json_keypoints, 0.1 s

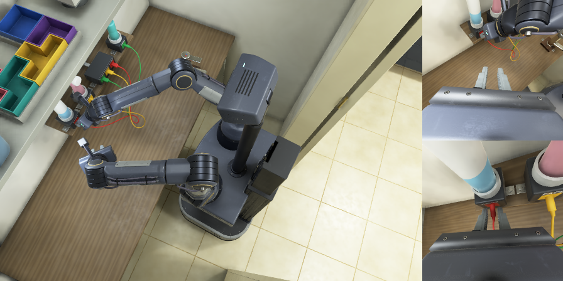R 628 187 253, 59 25 -77, 10 -97 -24, 22. L 427 275 396, 54 -38 -75, -57 -82 0, 22. Base. Camera -83 429 1526, 15 -32 -94, -88 -48 3
{"right": {"points": [557.7, 156.1, 345.6, 625.8, 206.7, 258.3, 630.1, 166.4, 248.2]}, "left": {"points": [363.1, 320.7, 486.2, 415.4, 258.0, 395.8, 439.5, 292.3, 395.7]}, "base": [0.0, 0.0, 0.000]}

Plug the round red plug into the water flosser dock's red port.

{"right": {"points": [555.0, 153.9, 350.6, 623.1, 204.5, 263.2, 627.3, 164.2, 253.1]}, "left": {"points": [363.4, 320.6, 486.1, 415.7, 257.9, 395.7, 439.8, 292.2, 395.6]}}
